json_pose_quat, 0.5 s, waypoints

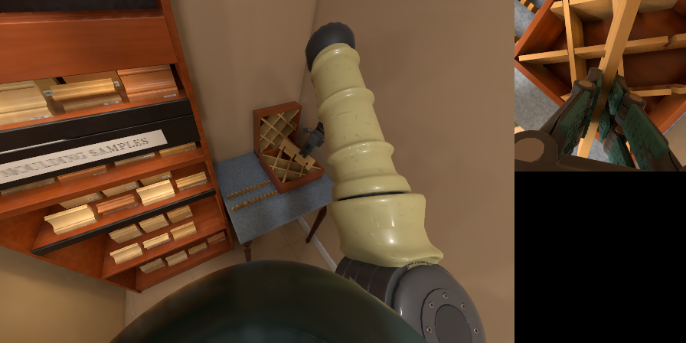R 724 -621 1017, 15 31 -94, 39 -89 -23, 10. Base. Head -25 46. Camera 124 -34 1689, 63 -29 -72, -42 -91 0
{"arm": {"position": [0.724, -0.621, 1.017], "rotation": [0.139, -0.967, -0.185, -0.107], "gripper": 0.010}, "base": [0.000, 0.000, 0.000], "head": [-0.431, 0.810]}

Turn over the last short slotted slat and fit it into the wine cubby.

{"arm": {"position": [0.825, -0.677, 1.002], "rotation": [0.019, -0.923, -0.382, -0.043], "gripper": 0.000}}
